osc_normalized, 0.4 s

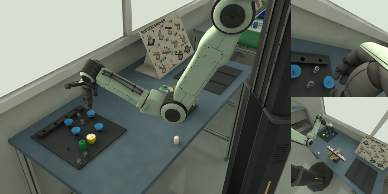R 563 -289 130, -1 0 -100, 20 -98 0, 20, tips 20 36 148, 30 76 150, 8 76 150, -13 48 80. Base. Camera 411 812 916, -8 -82 -57, -100 10 -1

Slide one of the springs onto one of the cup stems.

[0.217, -0.022, -0.256, 0.001, 0.002, 0.009, 0.64, 0.000, 0.000, 0.000, 0.000, 0.000, 0.000, 0.000, 0.000, 0.000, 0.000, 0.000, 0.000, 0.000, 0.000, 0.000]
